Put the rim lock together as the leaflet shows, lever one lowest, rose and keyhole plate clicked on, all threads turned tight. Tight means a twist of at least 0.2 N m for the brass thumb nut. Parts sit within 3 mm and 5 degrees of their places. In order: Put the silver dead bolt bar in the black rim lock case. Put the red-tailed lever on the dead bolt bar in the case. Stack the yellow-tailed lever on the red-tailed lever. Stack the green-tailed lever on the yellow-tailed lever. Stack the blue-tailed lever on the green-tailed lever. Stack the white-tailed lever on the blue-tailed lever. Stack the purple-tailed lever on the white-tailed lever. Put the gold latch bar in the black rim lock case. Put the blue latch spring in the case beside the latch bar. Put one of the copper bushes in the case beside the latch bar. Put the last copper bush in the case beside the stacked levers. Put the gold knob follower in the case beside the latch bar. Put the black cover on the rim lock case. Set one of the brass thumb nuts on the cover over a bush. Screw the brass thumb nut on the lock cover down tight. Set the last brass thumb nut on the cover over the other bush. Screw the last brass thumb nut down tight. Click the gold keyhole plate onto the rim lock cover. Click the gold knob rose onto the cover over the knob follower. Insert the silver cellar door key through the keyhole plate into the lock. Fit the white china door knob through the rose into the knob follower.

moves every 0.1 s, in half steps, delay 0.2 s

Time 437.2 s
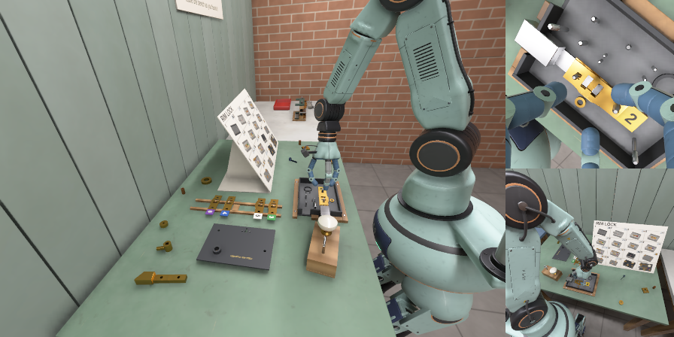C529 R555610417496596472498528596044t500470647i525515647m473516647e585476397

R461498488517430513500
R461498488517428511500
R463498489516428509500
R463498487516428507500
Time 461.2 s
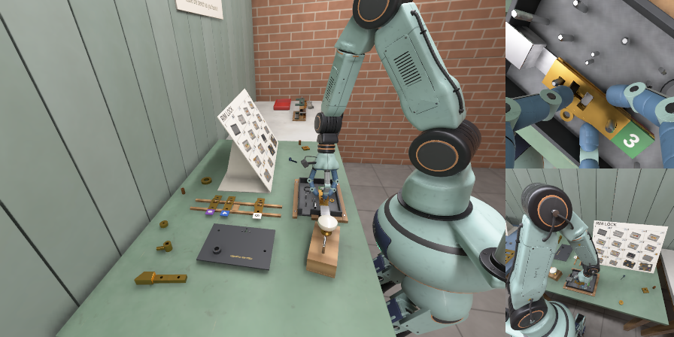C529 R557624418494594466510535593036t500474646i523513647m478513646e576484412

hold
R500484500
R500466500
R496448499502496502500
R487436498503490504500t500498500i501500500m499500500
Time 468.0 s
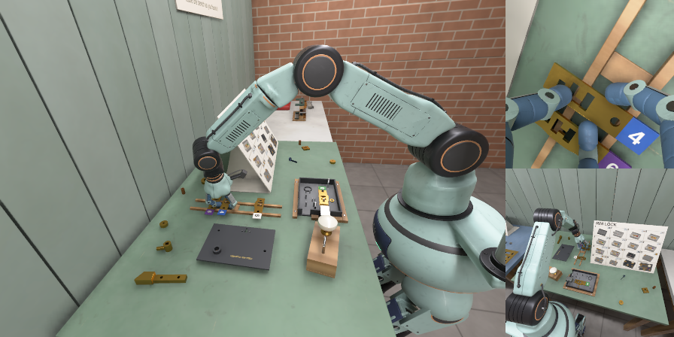C529 R467625415507594534481535408034t500473646i524511646m481509644e533516387

Rm492508503
Rm492507503
hold
Ri500502501
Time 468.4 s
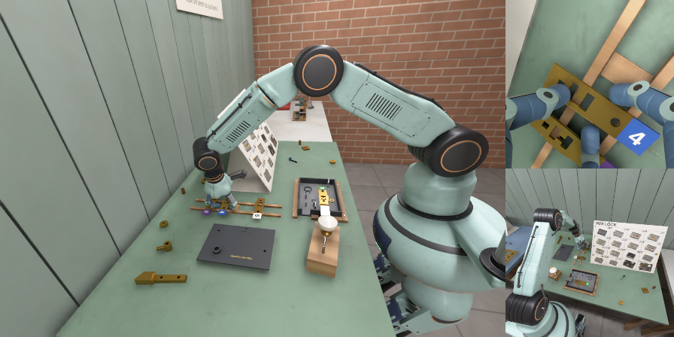C529 R467625415507594535481535408041t500472646i524513646m474516646e533516387

Rm496503502
hold
Rm497502502
R500502500i501501501
R504494499
R506480499m497501501
R510464498m501499500
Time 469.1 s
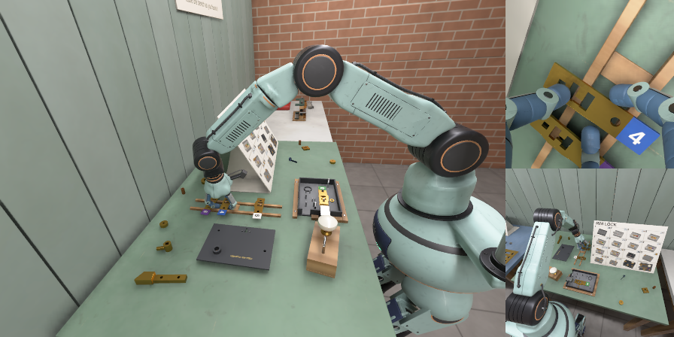C529 R467624414507594535481535408042t500472646i524514647m474516648e533516387

R514454497502500498500i500499499m503497498
R512466498
R506484499m502498499
R504502499
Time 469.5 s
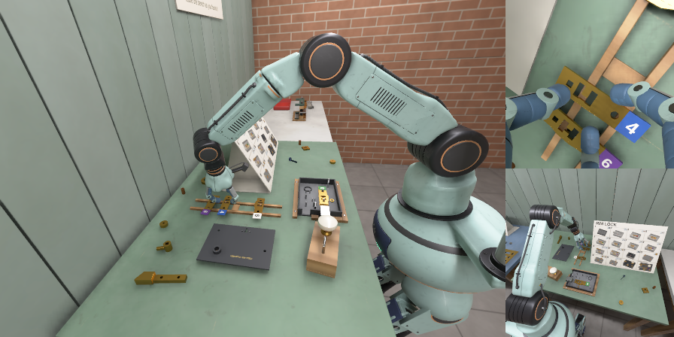C529 R470616414507593535482536409041t500472646i524514647m474515647e537510386

R502514500
R500514500
hold
hold
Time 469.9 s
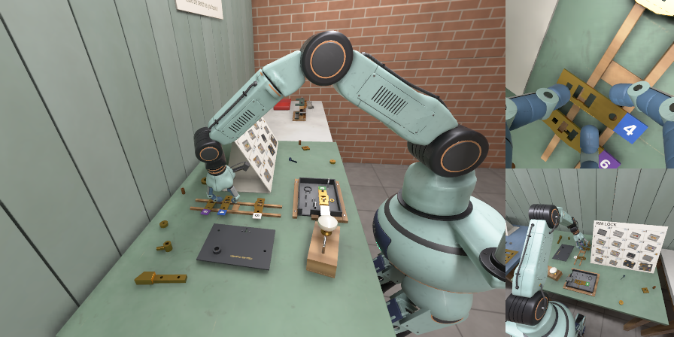C529 R470618414508593535482536409040t500472646i524514646m475514647e537510386

R491502504t500503500i497499500m503498500
R484506509500498502500t500503499i496498499m505498498
R487518509t500502500i498499500m503499500
R495526503t500502500i497498499m504498499
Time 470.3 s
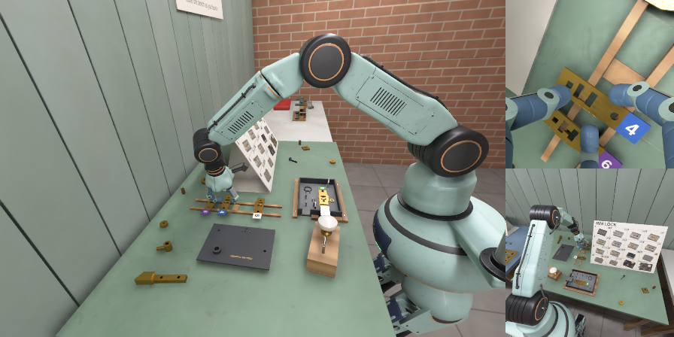C529 R469618414507593535482536409037t500474646i523513646m477513647e536511386

R494524501t500499501i501500501m499501501
R492516502t500503499i496498499m503498499
R488510502t500500501i501500501m499501501
R486506503
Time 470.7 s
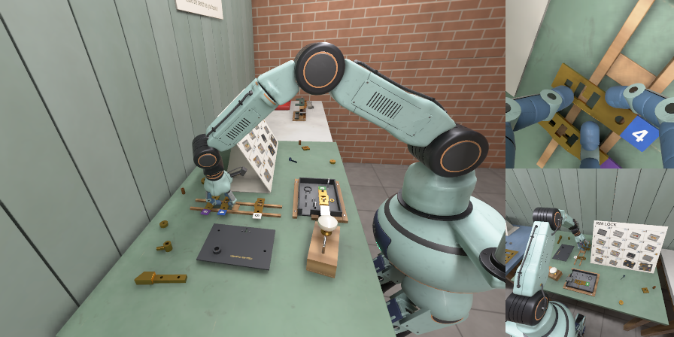C529 R467623415507593535482536408033t500475646i521512646m479512646e534515387

R488508502t500499500i502502501
R492514502i501504501m499500500
hold
Rt500504500i497503502m504497500
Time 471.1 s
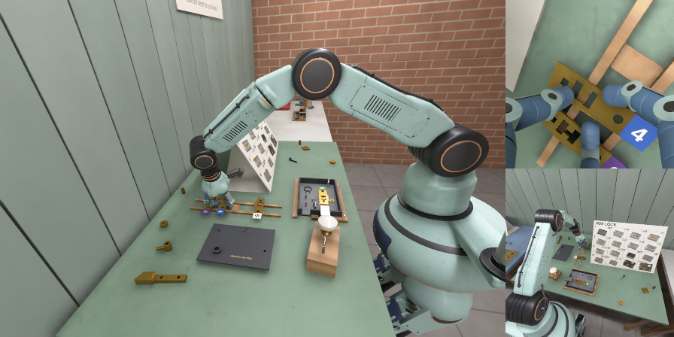C529 R465624416507593535482536408032t500476647i522508645m480512647e532517387

Ri500501500m500501500
R500502500t500504500m500501500
Rt500501500i496499499m504498499
Rt500503498i492496497m508496497
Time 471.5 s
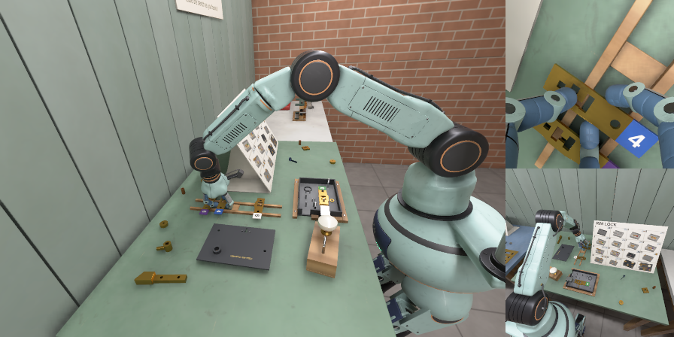C529 R464625416507593535482536408030t500479646i522512647m480511647e532518387

R500502500t500505497i489494496m511494495
hold
hold
Rt500501500
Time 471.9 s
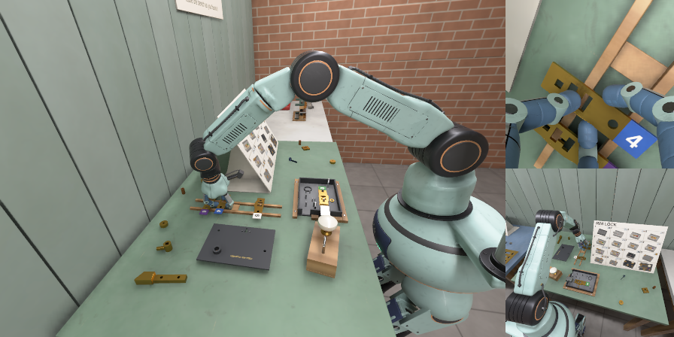C529 R464625416507593535482536408024t500483644i521509646m481508646e532518387

hold
hold
hold
hold
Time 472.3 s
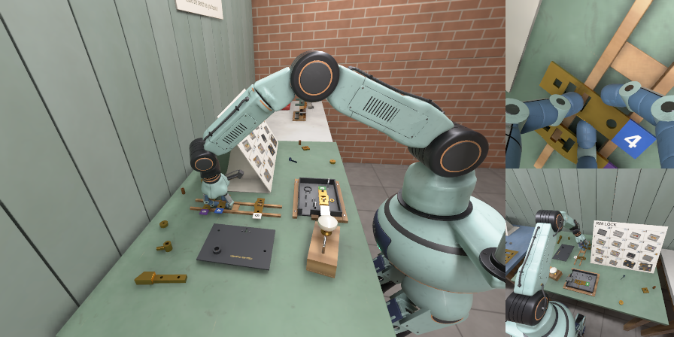C529 R464625416507593535482536408022t500485644i521508646m481507645e532518387

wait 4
R500490500
R500480500
R500474500
R500474500
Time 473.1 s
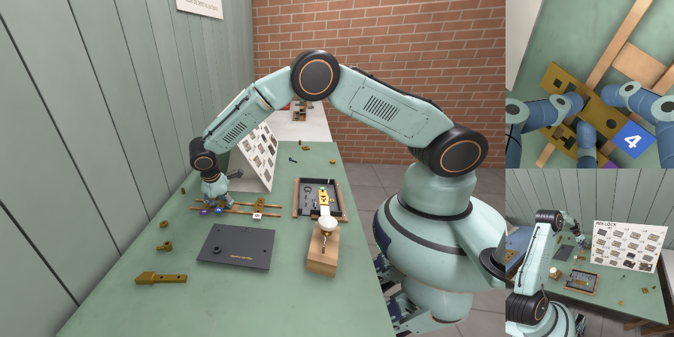C529 R464624416507593535482536408022t500485644i521508646m481507645e532518387

R500484500
hold
R500500500
hold
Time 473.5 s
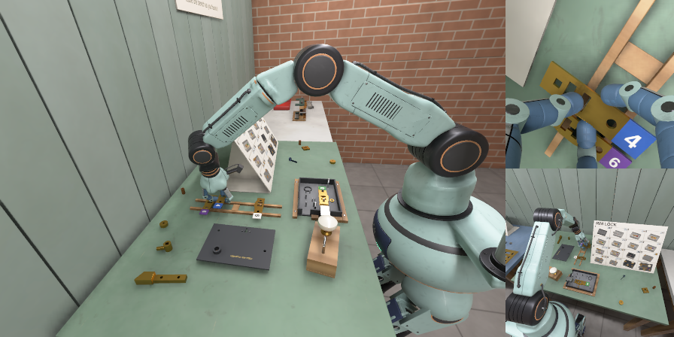C529 R464620416507593535482536408022t500485644i521508646m481507645e533515387

R500496500
R502484500
R504470501498504502500
R516460501497516507500
R531458502494528509500
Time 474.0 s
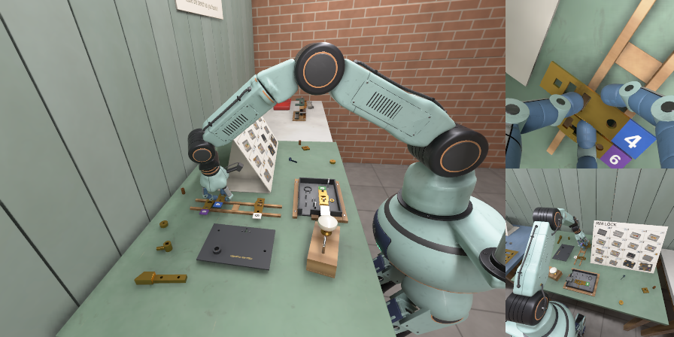C529 R464618416507593535482536408022t500485644i521508646m481507645e534515387

R550470504491546516500
R564486505490560520500
R572494504488568521500
R575494505486570519500m510498497
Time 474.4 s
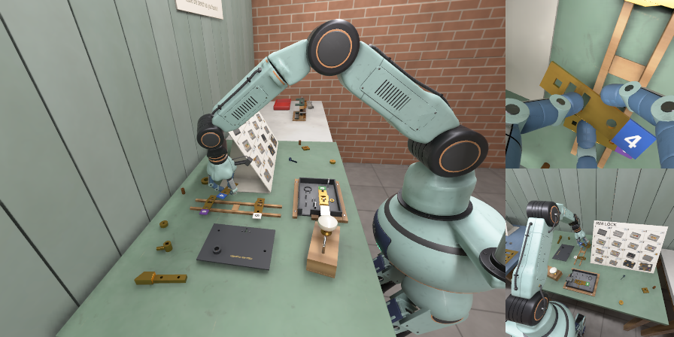C529 R475611416505596528449526418022t500485644i521508646m481507645e543502389

R577494505485572517500
R577496505485572515500
R575496505484570513500
R573496506484570511500
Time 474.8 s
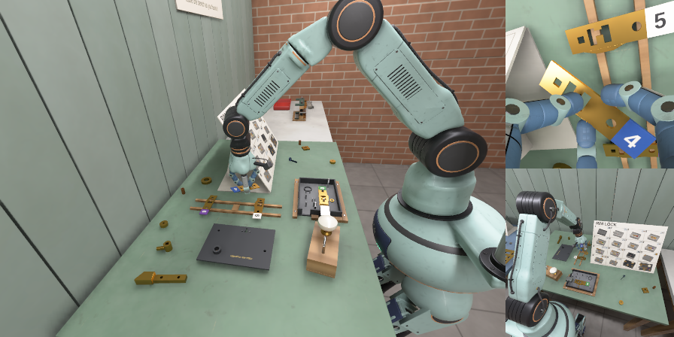C529 R491610417502599516411509455022t500485644i521508646m481507646e554492392

R575496505481572508500
R575496505481572506500
R575496505482572504500
R574496503482572502500
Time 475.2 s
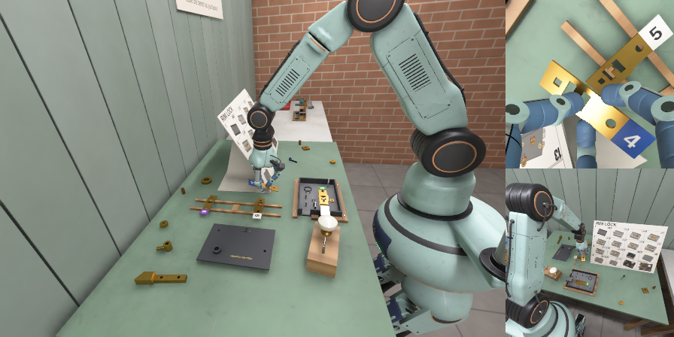C529 R505609417500600504400500500022t500485644i521508646m481507646e562486394

R574496503482570500500
R575496505481570496500
R575496505480570494500
R575498505480572492500
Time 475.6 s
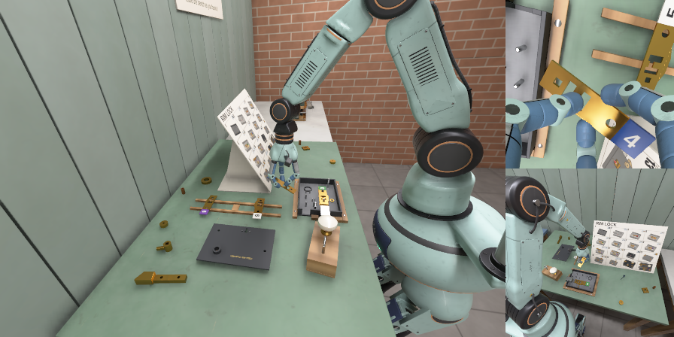C529 R521608418497600491414502552022t500485644i521508646m481507646e572481395

R575498505480572490500
R575496505481568488500
R574498503481568486500
R574500503478568484500
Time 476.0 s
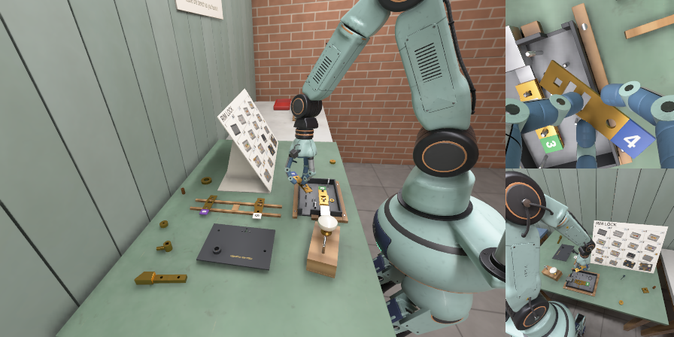C529 R538608418494597479454516587022t500485644i521508646m481507646e580478397

R568506504480560484500
R558514504482552483500
R539534502487536486500
R523550501492520491500
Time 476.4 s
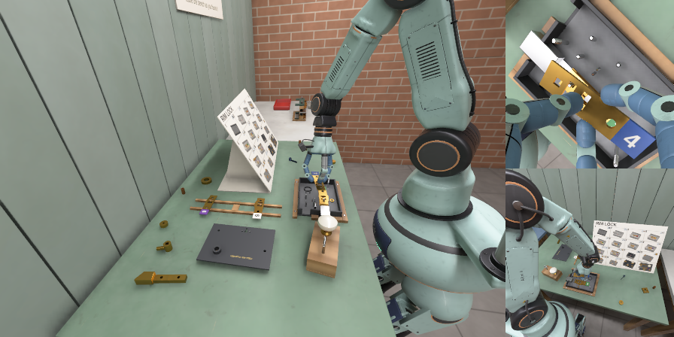C529 R554609419491594466506534594022t500485644i521508646m481507646e585477401

R508546500497508496500
R504534499
R502518500
hold
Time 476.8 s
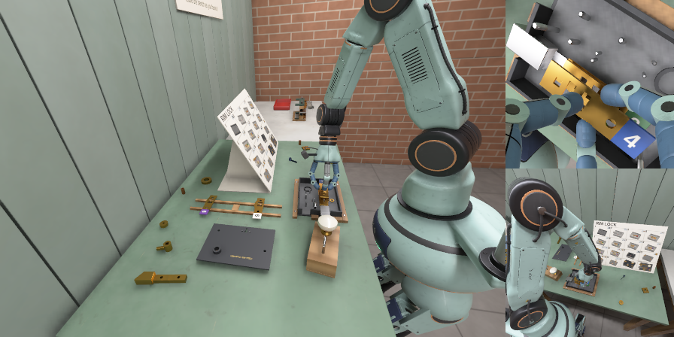C529 R557617419491593463516538591022t500485644i521508646m481507646e580480408

hold
hold
R500504498502498498500
R498510498502496498500
R498512500500496498500
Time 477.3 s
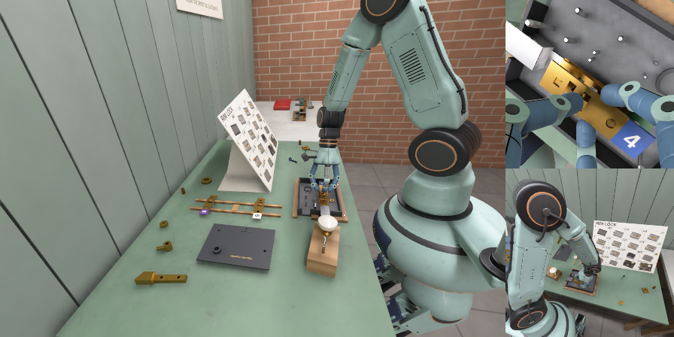C529 R557619419491593464516537591022t500485644i521508646m481507646e579482410

R500512502
R500514500
R500512500
R500508500
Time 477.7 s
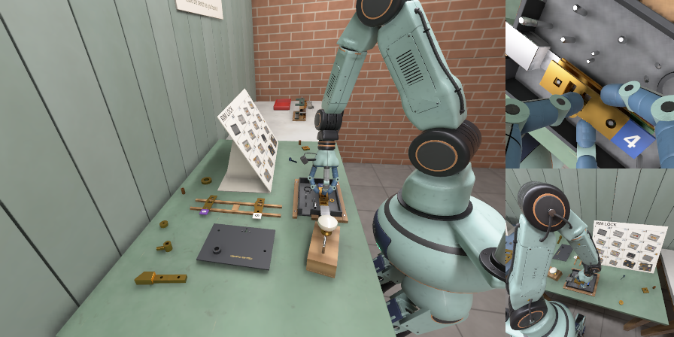C529 R557622419494593464515537592022t500485644i521508646m481507646e576484412

hold
hold
hold
Rt500499500i491499497m508499497
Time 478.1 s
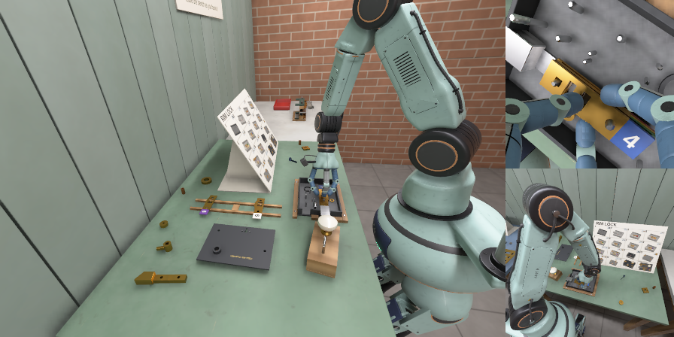C529 R557623419494593464515537592022t500485644i521508646m481506646e576484413

Rt500494502i496502499m503502499
Rt500489502i502505500m497506500
Rt500489502i503506501m495507501
Ri503506501m495507501
Rm497504501
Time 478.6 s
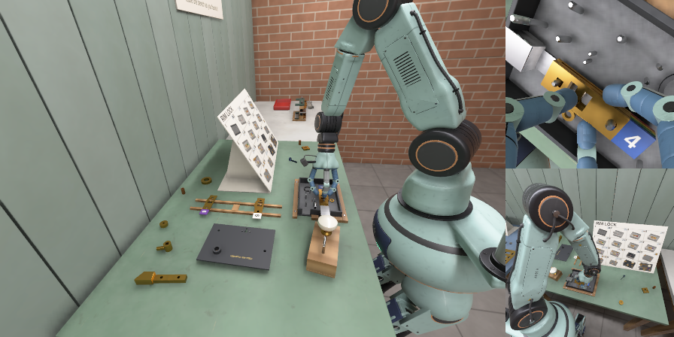C529 R557623419494593464515537592034t500475646i522511646m478511646e576484413

Ri501501500
hold
Ri500499500
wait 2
R500484500m498500500
R500466500
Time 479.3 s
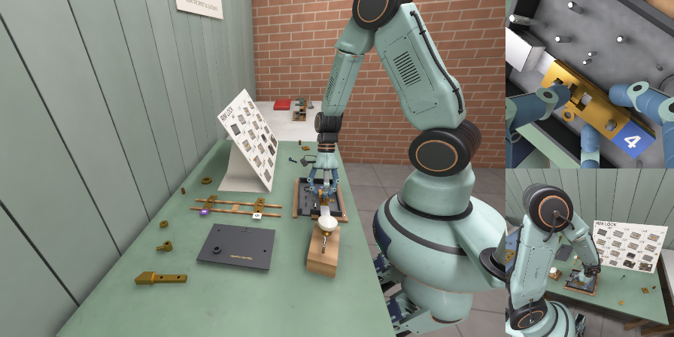C529 R557623419494593464515537592039t500472646i524514647m477514647e576484413

R498446498502496502500m499500500
R491436498503488504500
R479446496508470509500
R466466493513454514500
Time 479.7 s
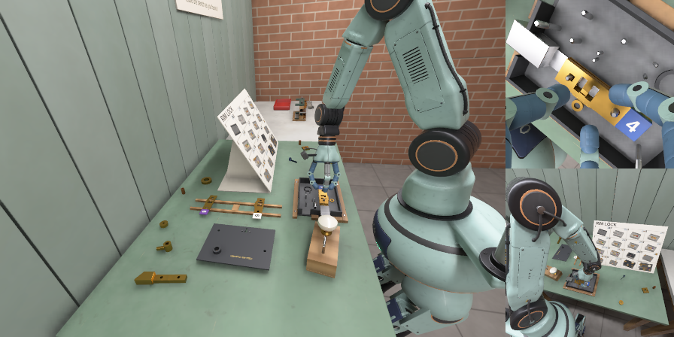C529 R557615419494593465512536593040t500472646i524514647m475514647e580480407

R455484491518442517500
R451494492520434516500
R451498490519428514500
R451498490519428512500
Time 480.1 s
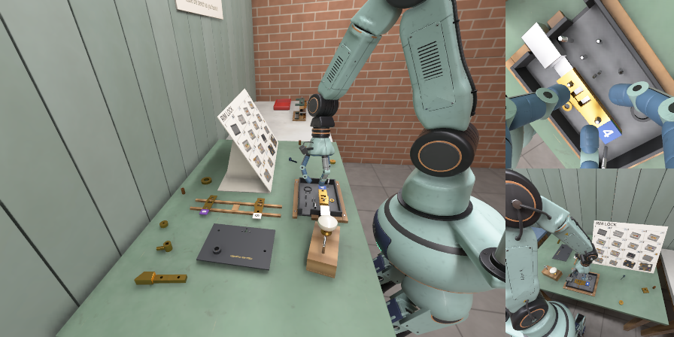C529 R548608417496597475468523592040t500472646i524514647m475514647e584476397

R451498490519428512500
R451498490518428511500
R451500488518430507500
R449500488517428505500
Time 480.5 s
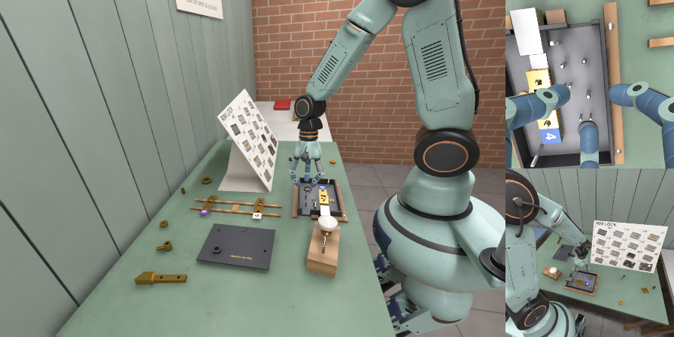C529 R538608415498599486427508568040t500472646i524514647m475514647e582476394

R449498490516426501500
R451498490516426499500
R451500488518428496500
R451500490517428494500
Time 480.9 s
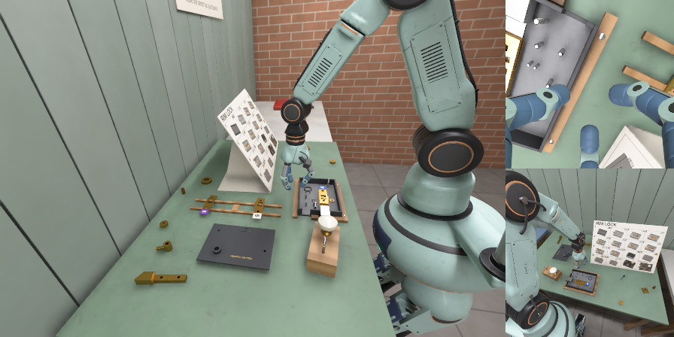C529 R527608414501600498402501520040t500472646i524514647m475514647e578477392

R451500490515428493500
R453500489514428491500
R451500490514428487500
R451500488513430485500
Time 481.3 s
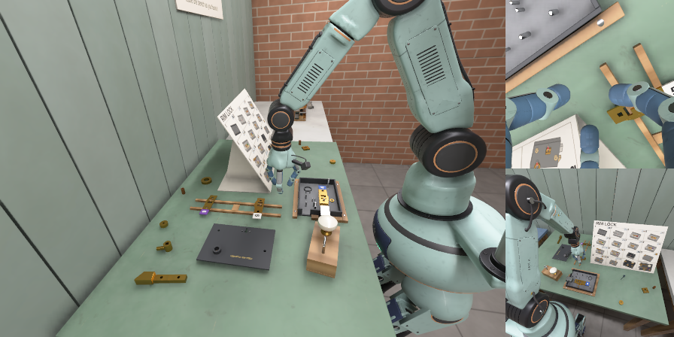C529 R515607412503599513409508459040t500472646i524514647m475514647e570481389

R451500488515430483500
R451500490514428481500
R453504491512432479500
R455512491512438479500
